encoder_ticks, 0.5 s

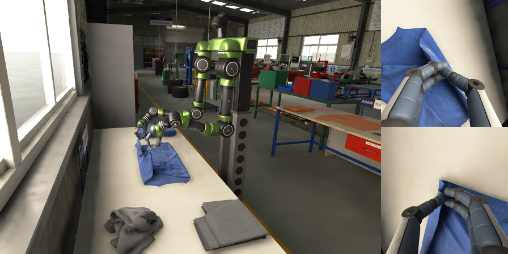R joints 18 -1 96 35 -51 129, 559 -314 75, 26 0 -97, -91 -34 -24, 0, tips 0 -4 140, 12 8 144, -12 6 143. L joints 4 -7 117 30 -56 132, 551 205 184, 40 0 -91, 76 -56 33, 0, tips 0 -1 139, 12 -2 143, -12 -3 143. Torso joints 718. Base. Camera 758 1640 746, -29 -91 -28, -95 30 3
2255,2035,3139,2448,1463,3511,0,0,-4,140,12,8,144,-12,6,143,2096,1968,3381,2391,1407,3554,0,0,-1,139,12,-2,143,-12,-3,143,718,0,0,2048

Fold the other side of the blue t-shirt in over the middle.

2243,2098,3067,2444,1477,3516,0,0,15,129,12,-11,135,-12,-10,135,2083,2033,3314,2380,1415,3565,0,0,-16,128,12,12,135,-12,14,134,718,-30,2,2050
